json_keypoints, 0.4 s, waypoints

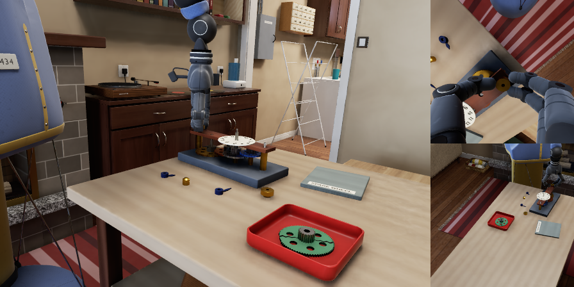R 659 40 84, 0 0 -100, -18 98 0, 21, tips 0 -23 158, 15 21 160, -15 20 160. Camera 845 -823 278, -15 95 -26, 98 17 4
{"arm": {"points": [658.8, 39.9, 203.6, 662.7, 19.9, 83.6, 655.4, 60.1, 83.6], "thumb": [0.0, -22.7, 158.5], "index": [15.2, 20.8, 159.9], "middle": [-15.2, 20.5, 160.5]}}

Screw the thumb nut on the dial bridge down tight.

{"arm": {"points": [659.1, 40.3, 203.3, 661.6, 21.0, 83.3, 656.8, 60.1, 83.4], "thumb": [0.0, -24.2, 158.5], "index": [15.2, 15.8, 159.5], "middle": [-15.2, 20.2, 159.6]}}
